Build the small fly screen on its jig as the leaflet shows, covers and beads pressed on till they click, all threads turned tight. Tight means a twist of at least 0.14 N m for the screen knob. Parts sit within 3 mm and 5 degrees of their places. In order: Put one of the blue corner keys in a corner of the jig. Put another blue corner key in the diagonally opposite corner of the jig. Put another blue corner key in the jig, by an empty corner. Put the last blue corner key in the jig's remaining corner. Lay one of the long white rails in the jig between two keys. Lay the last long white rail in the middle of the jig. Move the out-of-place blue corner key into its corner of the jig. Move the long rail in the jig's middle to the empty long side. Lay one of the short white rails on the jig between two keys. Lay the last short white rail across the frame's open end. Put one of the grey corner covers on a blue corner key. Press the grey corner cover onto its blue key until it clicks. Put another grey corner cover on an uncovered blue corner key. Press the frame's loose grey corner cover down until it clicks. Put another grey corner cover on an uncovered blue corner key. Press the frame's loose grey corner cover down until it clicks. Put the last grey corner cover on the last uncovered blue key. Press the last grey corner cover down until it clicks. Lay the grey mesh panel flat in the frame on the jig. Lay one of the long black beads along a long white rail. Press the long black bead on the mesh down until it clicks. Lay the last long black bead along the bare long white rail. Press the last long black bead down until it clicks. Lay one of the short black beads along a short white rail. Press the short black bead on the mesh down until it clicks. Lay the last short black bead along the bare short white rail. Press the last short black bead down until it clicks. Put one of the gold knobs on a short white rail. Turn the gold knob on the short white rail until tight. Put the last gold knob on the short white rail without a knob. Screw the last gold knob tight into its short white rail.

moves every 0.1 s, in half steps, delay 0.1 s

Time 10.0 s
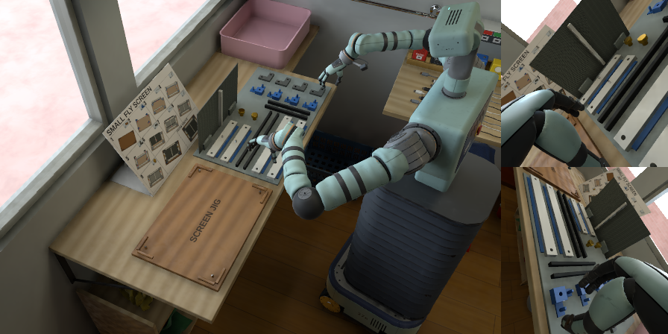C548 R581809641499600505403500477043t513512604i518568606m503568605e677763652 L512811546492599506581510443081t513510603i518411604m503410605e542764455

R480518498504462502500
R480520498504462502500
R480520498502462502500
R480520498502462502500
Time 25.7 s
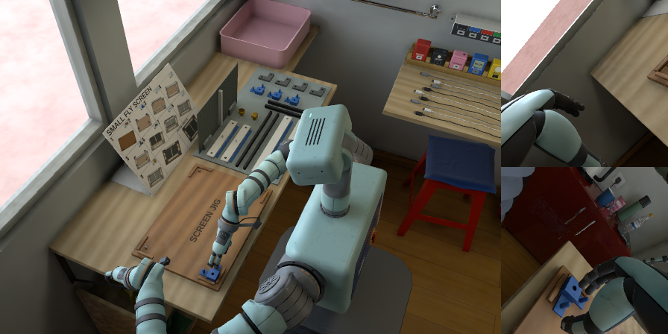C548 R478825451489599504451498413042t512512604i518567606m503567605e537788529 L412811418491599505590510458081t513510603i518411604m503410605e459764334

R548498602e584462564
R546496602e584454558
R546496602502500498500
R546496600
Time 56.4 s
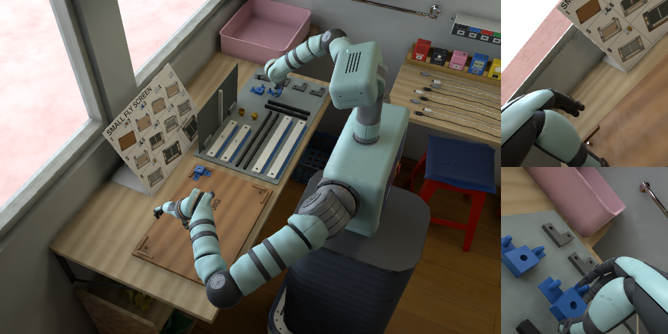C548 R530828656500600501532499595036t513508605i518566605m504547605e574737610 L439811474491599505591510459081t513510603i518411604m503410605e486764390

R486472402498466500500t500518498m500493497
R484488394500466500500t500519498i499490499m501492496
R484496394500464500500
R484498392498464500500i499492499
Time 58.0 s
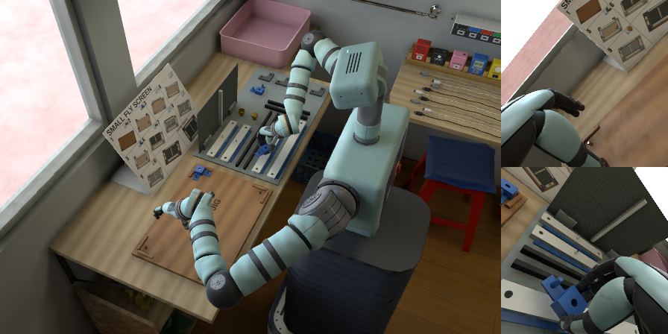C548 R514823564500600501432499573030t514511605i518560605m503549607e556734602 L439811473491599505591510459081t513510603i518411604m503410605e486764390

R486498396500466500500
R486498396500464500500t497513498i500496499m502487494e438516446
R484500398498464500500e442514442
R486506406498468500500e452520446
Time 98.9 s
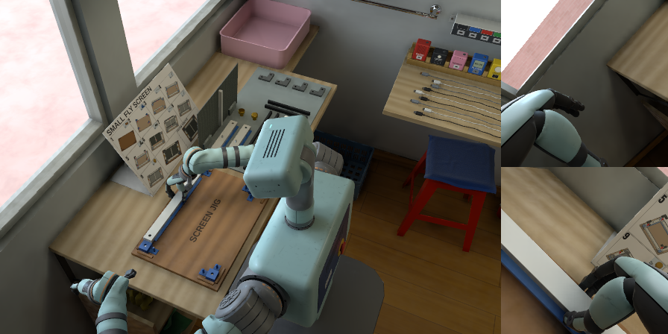C548 R436834515506598481407513535027t513517605i517557605m503557605e529789527 L391811408491599505591510459081t513510603i518411604m503410605e438764325

hold
R504498500 L502496500
R504498502
R504498504
hold
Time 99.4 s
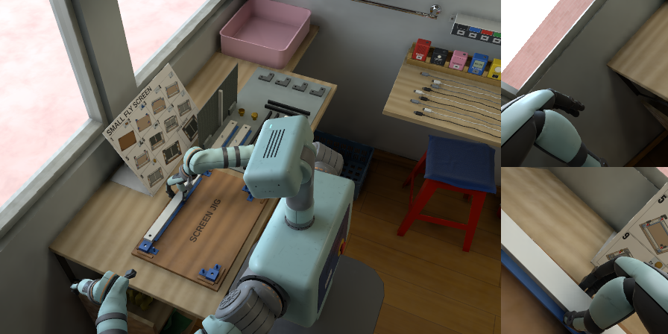C548 R437834515506598481407512535027t513517605i517557605m503557605e530789527 L391811408491599505591510459081t513510603i518411604m503410605e438764324

R504498500502500500500
R504502500504500498500m501494498
R502502498504500498500
R502500498
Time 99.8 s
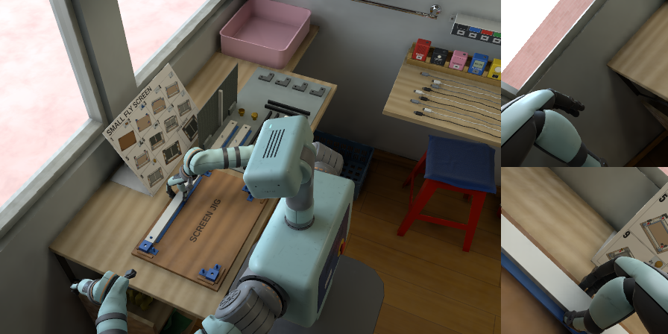C548 R437835515507598483407513535027t513518605i517558605m503557605e530789527 L391811408491599505591511459081t513510603i518411604m503410605e438764324

R502500496502500500500
R500500496
R500500496502500500500
hold
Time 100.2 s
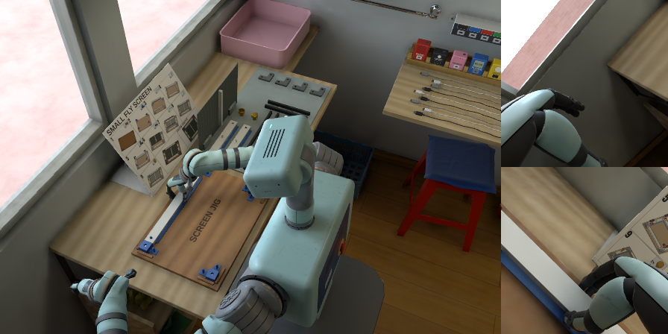C548 R437835515507599485407512536027t513518605i517558605m504557605e529789526 L391810408491599505591511459081t513510603i518411604m503410605e438764324

hold
hold
R502496500
hold
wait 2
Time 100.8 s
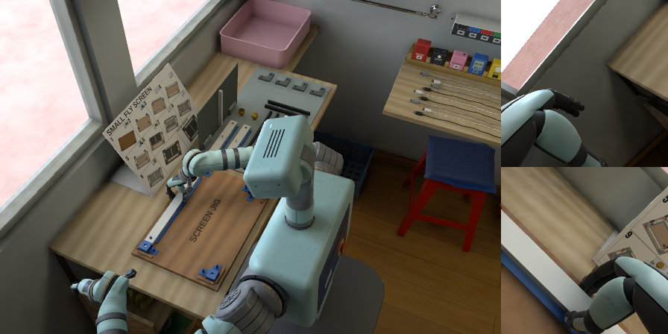C548 R437835515508599485407512536027t513518605i517558605m504557605e529789526 L391811408491599505591510459081t513510603i518411604m503410605e438764324

R502498498t501510499i500494499m500496499
Rt500502500i500499500m500499500
R502500498t500499500i500501500m500501500
Rt500499500i500501500m500502500
Rt500498500i500502500m500502500
Rt500498500i500503500m500503500
Rt500494500i500507500m500507500
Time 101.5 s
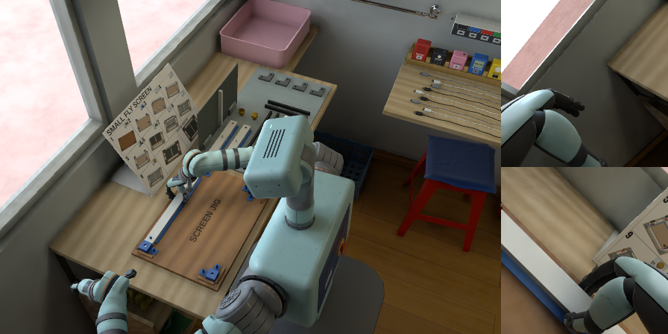C548 R437835515507599485407512536031t512516605i517559605m504559605e529789526 L391811408491599505591511459081t513510603i518411604m503410605e438764324

hold
Rt501495499
Rt501498499m500503500
Rt500501500m500503501
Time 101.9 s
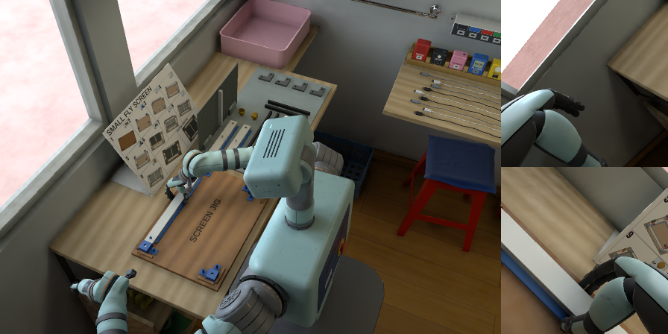C548 R437836515508599485407512536042t512510605i517566605m504565605e529790526 L391811408491599505591511459081t513510603i518411604m503410605e438764324

Rt500502500
Rm500503501
hold
R502494500
R502488500m500504500
R502480500m500501500
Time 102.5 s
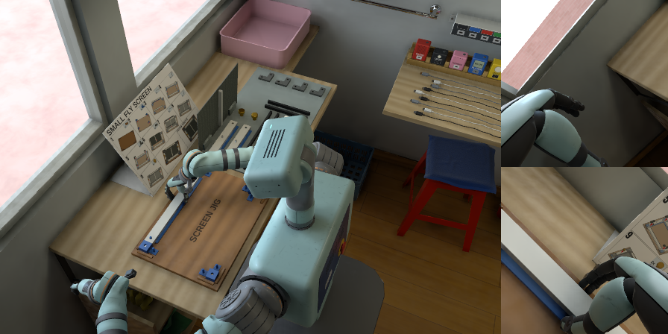C548 R437835515507599485407512536043t513511604i517567605m503568606e529789526 L391811408491599505591511459081t513510603i518411604m503410605e438764324

R502468500m500499500
R508460506500502500500m500498500
R522462522500508500500
R528470530500510500500e522500508
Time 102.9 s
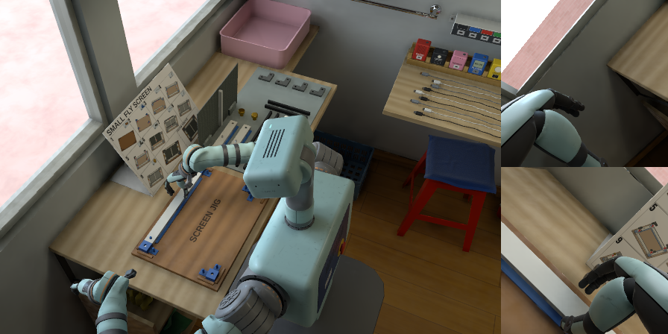C548 R438829516507599485408512537043t513511604i517567605m503567605e529787528 L391811408491599505591511459081t513510603i518411604m503410605e438764324

R518484518500506500500e512534474
Re496562442
Re486568426
Re480564418
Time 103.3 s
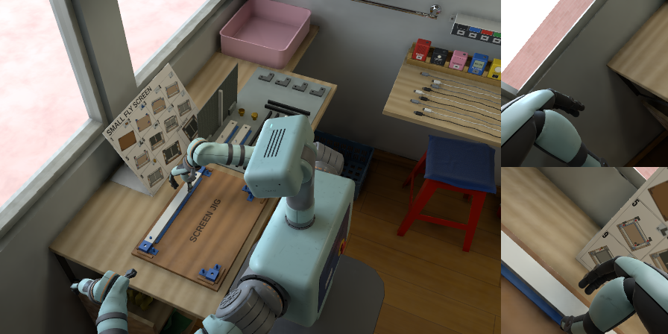C548 R441826520506599485409512540042t513511604i517567605m503567605e532793523 L391811408491599505591511459081t513510603i518411604m503410605e438764324

Re474554412
R502498498e468544408
R502498500502502500500t500499500i500502500m500502500e464534408
R516498514502514500500e482522436
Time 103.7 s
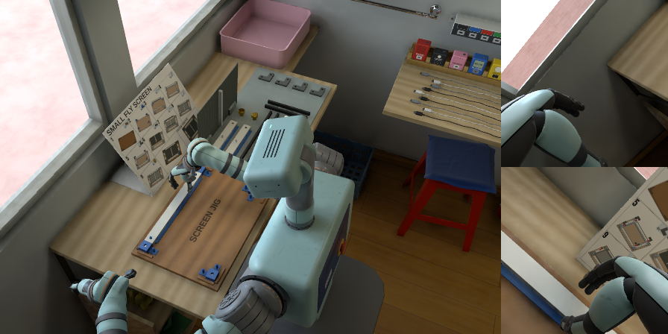C548 R441826520506599484409512541042t513511604i517567605m503567605e527806505 L391811408491599505591511459081t513510603i518411604m503410605e438764324

R534496532502528500500e506514472
R542494542504536500500e522508500
R542496546504538500500e524506506
R542498546502538500500
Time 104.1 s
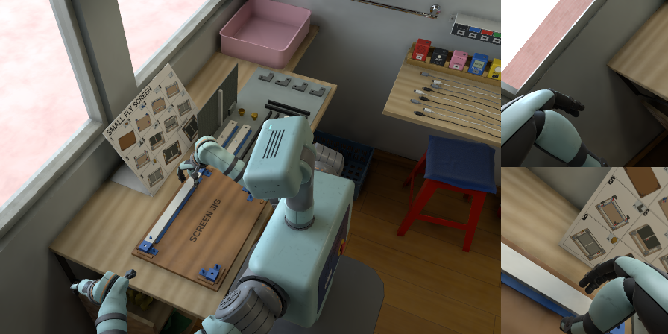C548 R448826527503599485420511559045t513511604i517568605m503569605e528809497 L391811408491599505591510459081t513510603i518411604m503410605e438764324

R542498544502538500500e520504504
R542498542504538498500e520502506
R542496544504538498500
R544496544502536500500
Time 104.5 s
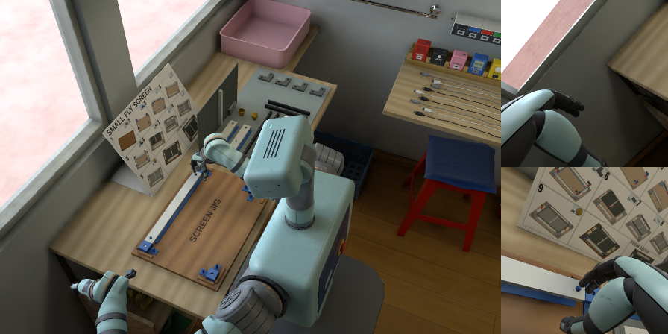C548 R457826537499599486441511580045t513511604i517568605m503569605e533810497 L391810408491599505591511459081t513510603i518411604m503410605e438764324

R542498544502536500500
R542498544502538498500
R542498544502538498500
R542498544504538498500
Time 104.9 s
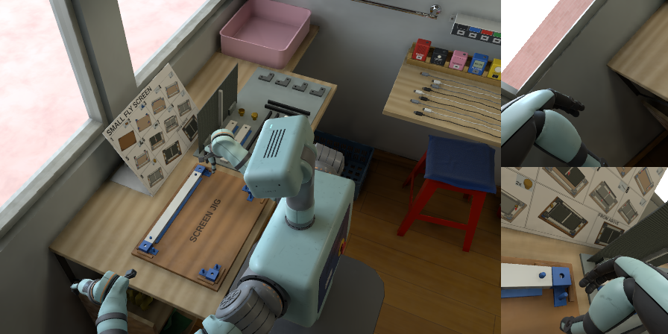C548 R465826545496599488463510592045t513511604i517568605m503569605e534811496 L391811408491599505591511459081t513510603i518411604m503410605e438764324

R542498544504538498500
R542496544502536498500e498498506
R542496542502536498500e496496510
R542496544502538498500
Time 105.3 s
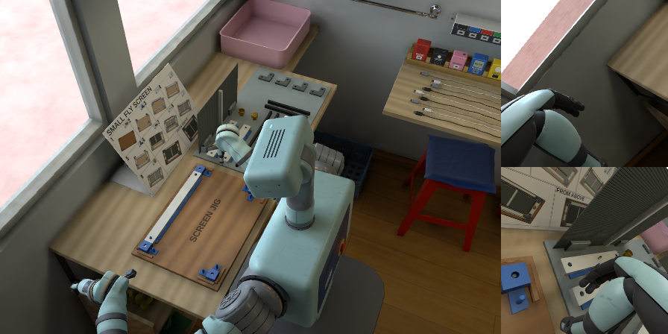C548 R475826556494599491494509599045t513511604i517568605m503569605e533811496 L391811408491599505591511459081t513510603i518411604m503410605e438764324

R542498544502538498500
R542498544502538498500
R542496544504538498500
R542496542504536498500
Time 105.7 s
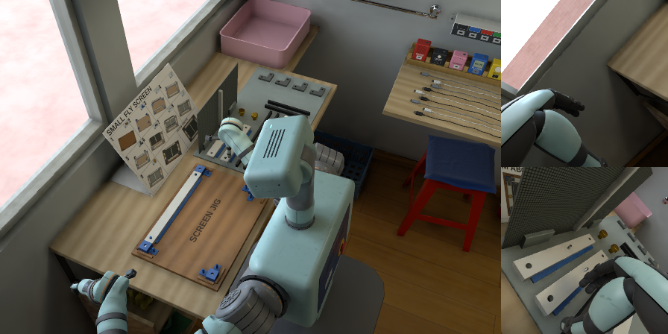C548 R484826566492600494523508597045t513511604i517568605m503569605e531810498 L391811408491599505591511459081t513510603i518411604m503410605e438764324

R542498542502536498500
R540498544500538498500
R542498542500538496500
R546496538502536496500
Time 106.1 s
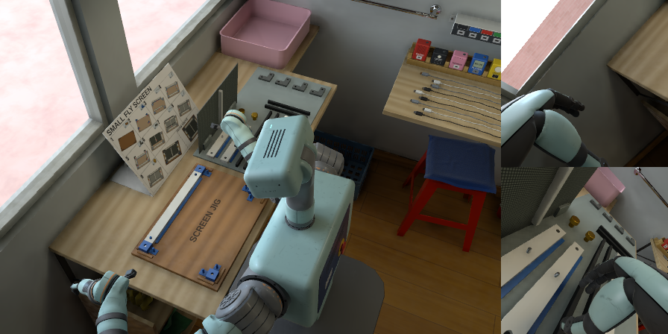C548 R492826575492600497546507588045t513511604i517568605m503569605e527808501 L391811408491599505591511459081t513510603i518411604m503410605e438764324

R546494536502536498500
R542496528502538498500
R534496516502538496500
R528496508500538496500
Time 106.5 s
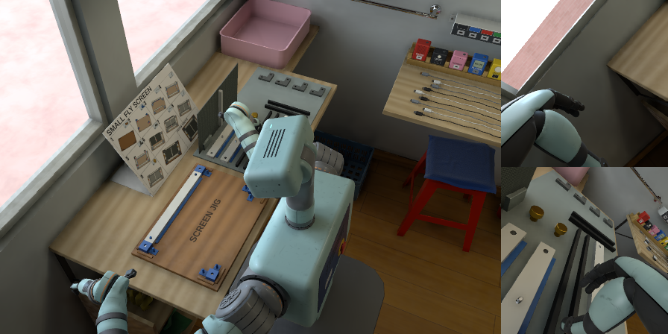C548 R502826583494600499572505569045t513511604i517568605m503569605e524804505 L391810408491599505591511459081t513510603i518411604m503410605e438764324

R522496504500538498500
R520496502500536498500
R522496500500536498500
R522494498500538498500
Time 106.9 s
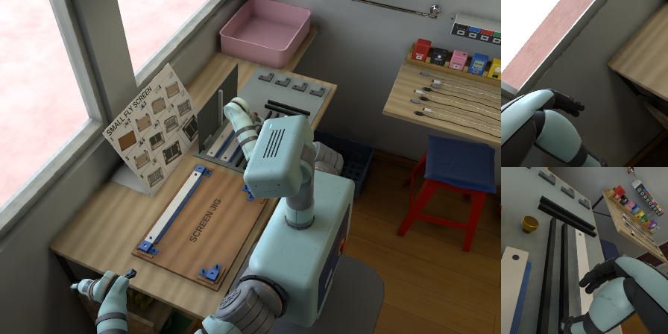C548 R507825584496600500589504546045t513511604i517568605m503569605e518800507 L391811408491599505591511459081t513510603i518411604m503410605e438764324

R522494496500538496500e480480512
R520496494500536496500
R520496492500536498500
R522496490498538498500
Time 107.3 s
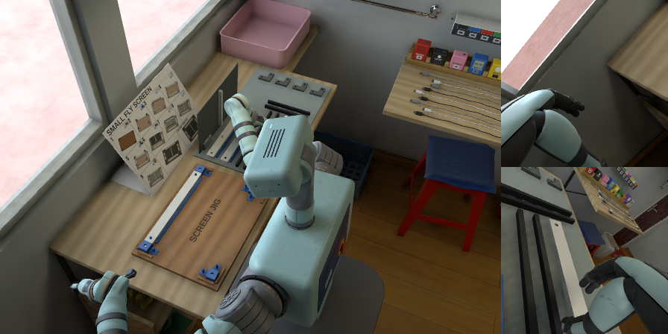C548 R511825584498600501598502519045t513511604i517568605m503569605e513796509 L391811408491599505591511459081t513510603i518411604m503410605e438764324

R522496490498538498500
R520496492500538498500e470470510
R520498492500538498500e466464512
R518500490498536498500e470462514
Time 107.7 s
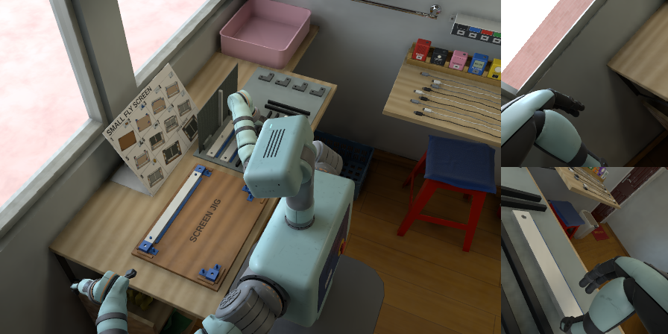C548 R516825582499600501599501489045t513511604i517568605m503569605e507791510 L391811408491599505591511459081t513510603i518411604m503410605e438764324

R518502492498536498500e476462518
R516512492498528498500e486472514
R512520494498516498500e498488508
R508514496500506500500
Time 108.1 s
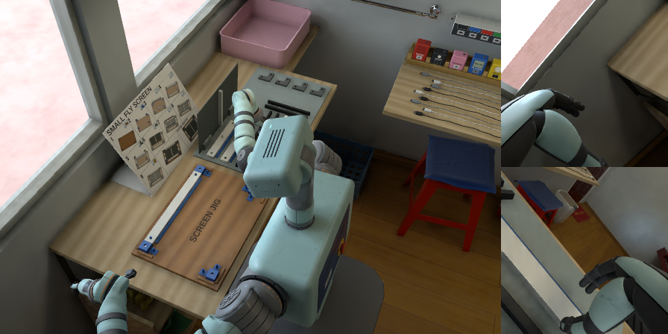C548 R519827580500600499594500466045t513511604i517568605m503569605e502784513 L391810408491599505591511459081t513510603i518411604m503410605e438764324

R504504498
hold
hold
R502518498
R504536496500502500500
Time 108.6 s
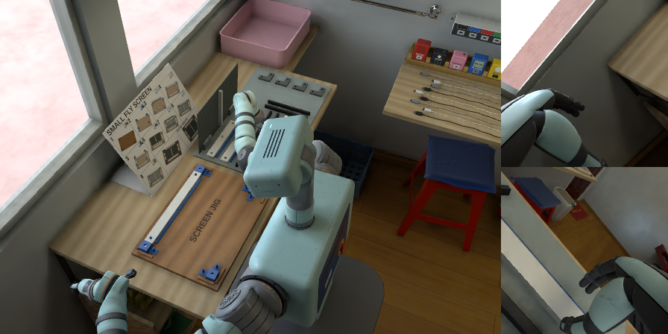C548 R519829580500600500594500465045t513511604i517568605m503569605e502784514 L391811408491599505591511459081t513510603i518411604m503410605e438764324

R504536498
R502526498
R502514498
hold
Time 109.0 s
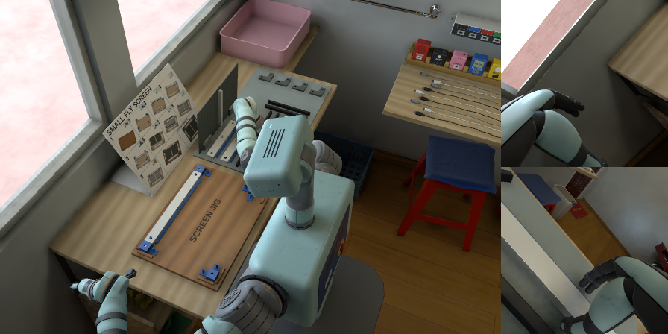C548 R520836580500600500593500464045t513511604i517568605m503569605e505786514 L391811408491599505591511459081t513510603i518411604m503410605e438764324

hold
hold
Rt500505500i500495500m500495500
hold
Rt500505500i500495500m500495500
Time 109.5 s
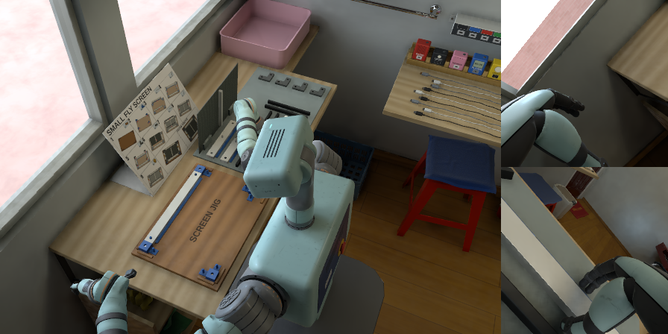C548 R520837580500600500593500464045t513511604i517568605m503569605e505786514 L391811408491599505591511459081t513510603i518411604m503410605e438764324

Rt500504500i500495500m500499500
Rt500504500i500495500m500501500
Rt500499500i500499500m500499500
Rt500505499i500496499m500497499
Rt501511498i500493498m500495499
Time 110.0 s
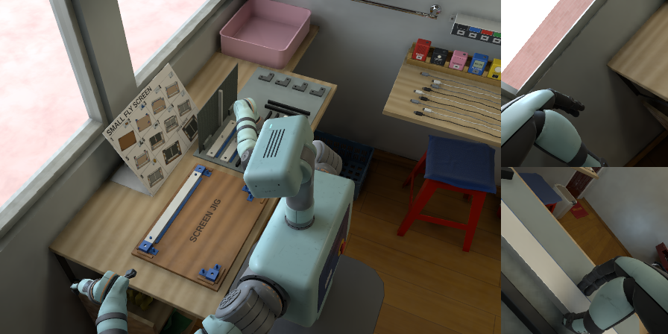C548 R520837580500600500593500464035t513515604i517562606m503565606e505786514 L391811408491599505591511459081t513510603i518411604m503410605e438764324

Rt501515497i500490498m500495499
hold
R500484498500498500500t501512497i500490498m500495499
R500460498500496500500
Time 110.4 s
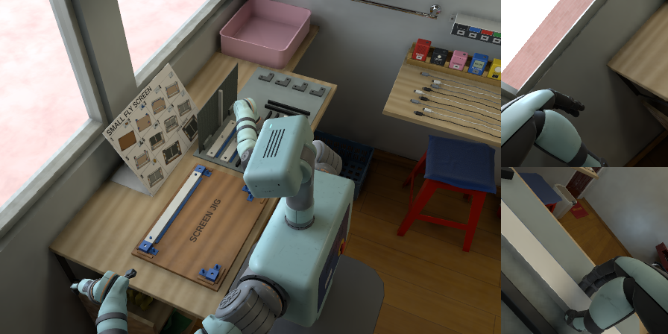C548 R520837580500600500593500464028t513520604i518560605m503560605e505786514 L391811408491599505591511459081t513510603i518411604m503410605e438764324

R498444492500488500500i500489498
R492440482502474500500t501512497
R484450468502466500500
R476462458500464498500
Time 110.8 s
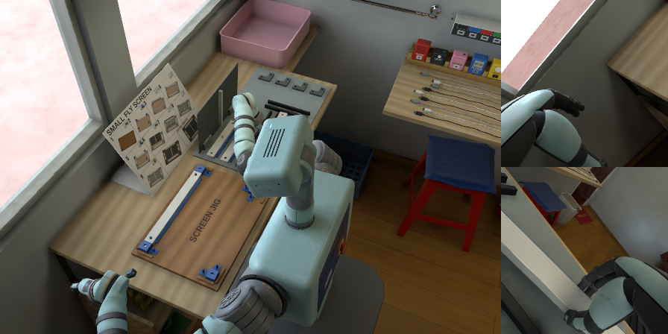C548 R519827578500600500597500474027t513519604i518559605m503559605e501787509 L391810408491599505591510459081t513510603i518411604m503410605e438764324

R472474452500462498500
R472486450500462500500
R470494450500464500500e514538438
R470496448500464500500e528542444
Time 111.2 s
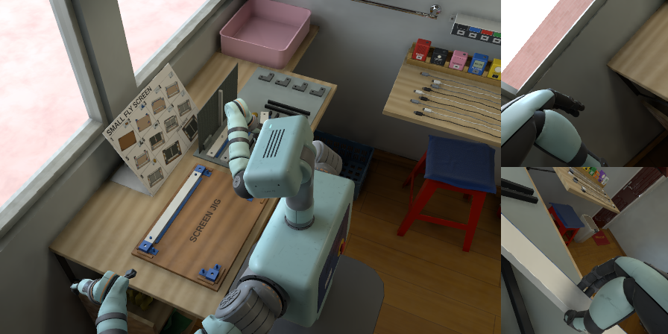C548 R513822569500600501600500499027t513519604i518559605m503559605e499794494 L391811408491599505591510459081t513510603i518411604m503410605e438764324

R472498448500464500500e534540448
R472500448500464500500e536538454
R472500448498464500500e540534458
R470500450498464500500e542530464
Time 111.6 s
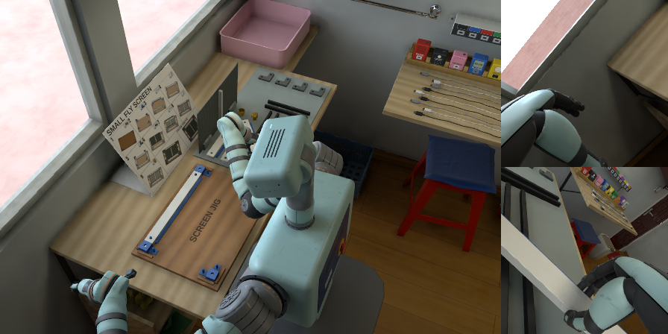C548 R505821557500600502595499531027t513519604i518559605m503559605e506803482 L391811408491599505591510459081t513510603i518411604m503410605e438764324

R470498450500464500500e542528468
R472498450500464500500e544526472
R472500450500464500500e544522478
R472500450500464500500e544520484
